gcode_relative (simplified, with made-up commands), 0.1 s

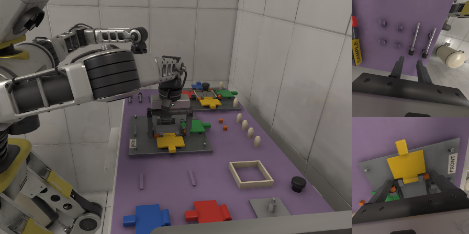R 463 -22 51, 0 0 -100, -100 0 0, 105. L 377 386 70, -1 0 -100, -100 0 1, 34. Base. Camera 378 -732 461, 13 89 -44, 99 -13 3

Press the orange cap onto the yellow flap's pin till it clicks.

T1 G91 G1 X0.8 Y-0.1 Z0.0 A0.0 B0.0 C0.0 S71.7
